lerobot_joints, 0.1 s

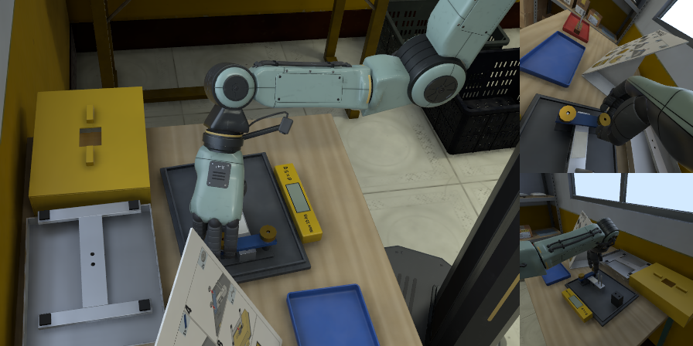R joints -30 10 88 35 -84 -70, 425 343 76, 1 0 -100, -19 98 0, 31, tips 20 31 148, 31 82 150, 8 81 150, -13 48 80. Torso joints 779. Base. Camera 241 959 951, 14 -66 -74, -95 -30 8
{"j1.pos": -30.3, "j2.pos": 9.5, "j3.pos": 87.8, "j4.pos": 34.9, "j5.pos": -84.4, "j6.pos": -70.4, "grip.pos": 27, "thumb_x.pos": 19.7, "thumb_y.pos": 31.3, "thumb_z.pos": 148.2, "index_x.pos": 30.9, "index_y.pos": 81.9, "index_z.pos": 150.4, "middle_x.pos": 8.5, "middle_y.pos": 81.3, "middle_z.pos": 149.9, "ring_x.pos": -13.3, "ring_y.pos": 48.4, "ring_z.pos": 79.6, "t1.pos": 778.9, "forward.pos": 0.0, "left.pos": 0.0, "turn_left.pos": 0.0}

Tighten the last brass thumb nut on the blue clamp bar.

{"j1.pos": -30.3, "j2.pos": 16.9, "j3.pos": 77.7, "j4.pos": 37.4, "j5.pos": -95.1, "j6.pos": -89.0, "grip.pos": 27, "thumb_x.pos": 20.0, "thumb_y.pos": 31.2, "thumb_z.pos": 148.2, "index_x.pos": 30.9, "index_y.pos": 81.2, "index_z.pos": 150.4, "middle_x.pos": 8.5, "middle_y.pos": 81.2, "middle_z.pos": 149.9, "ring_x.pos": -13.4, "ring_y.pos": 48.1, "ring_z.pos": 79.2, "t1.pos": 778.9, "forward.pos": 0.0, "left.pos": 0.0, "turn_left.pos": 0.0}
